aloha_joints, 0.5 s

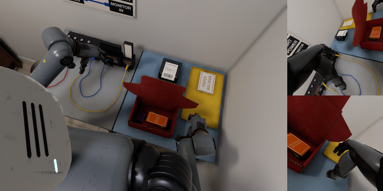R joints -53 34 1 136 12 -42 27, 307 -379 125, 5 1 -100, 99 -17 5, 67, tips 17 5 123, 27 88 125, 6 88 125, -13 41 66. L joints 17 31 -23 129 42 -92 3, 481 107 273, -6 7 -100, -68 73 9, 96, tips 17 13 122, 29 -106 123, 6 -107 125, -18 -107 121. Torso joints 773. Base. Camera 54 -155 950, 42 2 -91, 14 -99 4
[0.290, 0.543, -0.403, 2.255, 0.728, -1.604, 0.048, 1.00, 0.017, 0.013, 0.122, 0.029, -0.106, 0.123, 0.006, -0.107, 0.125, -0.018, -0.107, 0.121, -0.921, 0.592, 0.019, 2.373, 0.209, -0.730, 0.468, 0.70, 0.017, 0.005, 0.123, 0.027, 0.088, 0.125, 0.006, 0.088, 0.125, -0.013, 0.041, 0.066, 0.773, 0.000, 0.000, 0.000]

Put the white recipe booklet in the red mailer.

[0.291, 0.543, -0.403, 2.256, 0.729, -1.606, 0.048, 1.00, 0.017, 0.013, 0.122, 0.029, -0.106, 0.123, 0.006, -0.107, 0.125, -0.018, -0.107, 0.121, -0.639, 0.797, 0.113, 2.104, 0.460, -0.879, 0.530, 0.70, 0.017, 0.004, 0.123, 0.027, 0.088, 0.125, 0.006, 0.089, 0.125, -0.013, 0.040, 0.066, 0.772, 0.000, 0.000, 0.000]
